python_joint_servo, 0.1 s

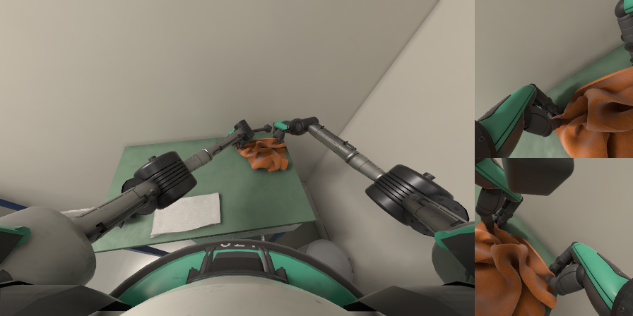R joints 45 29 -53 58 53 -35 -3, 626 -192 841, 9 3 -100, 92 38 9, 0, tips 15 33 125, 21 47 124, 5 47 125, -13 47 122, -27 49 110. L joints 51 -10 -56 32 3 -55 65, 602 -17 817, -2 0 -100, -97 -22 2, 2, tips 15 -33 125, 23 -49 125, 4 -50 126, -13 -47 121, -28 -49 110. Torso joints 371. Base. Head 0 53. Camera 83 0 1420, 59 0 -81, 0 -100 0
right.servo_j([0.787, 0.499, -0.923, 1.010, 0.932, -0.616, -0.060])
right.gripper.move(0.000)
right.move_thumb(0.015, 0.033, 0.125)
right.move_index(0.021, 0.047, 0.124)
right.move_middle(0.005, 0.047, 0.125)
right.move_ring(-0.013, 0.047, 0.122)
right.move_little(-0.027, 0.049, 0.110)
left.servo_j([0.889, -0.170, -0.981, 0.562, 0.056, -0.955, 1.128])
left.gripper.move(0.002)
left.move_thumb(0.015, -0.033, 0.125)
left.move_index(0.023, -0.049, 0.125)
left.move_middle(0.004, -0.050, 0.126)
left.move_ring(-0.013, -0.047, 0.121)
left.move_little(-0.028, -0.049, 0.110)
torso.move(0.371)
base.move(0.000, 0.000, 0.000)
head.move(0.001, 0.920)

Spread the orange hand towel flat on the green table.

right.servo_j([0.788, 0.514, -0.919, 1.046, 0.920, -0.637, -0.038])
right.move_thumb(0.016, 0.049, 0.119)
right.move_index(0.020, 0.040, 0.122)
right.move_middle(0.005, 0.043, 0.123)
left.servo_j([0.869, -0.128, -0.978, 0.666, 0.056, -1.014, 1.123])
left.gripper.move(0.000)
left.move_thumb(0.016, -0.052, 0.119)
left.move_index(0.021, -0.039, 0.121)
left.move_middle(0.004, -0.045, 0.123)
left.move_ring(-0.013, -0.047, 0.122)
head.move(0.001, 0.919)
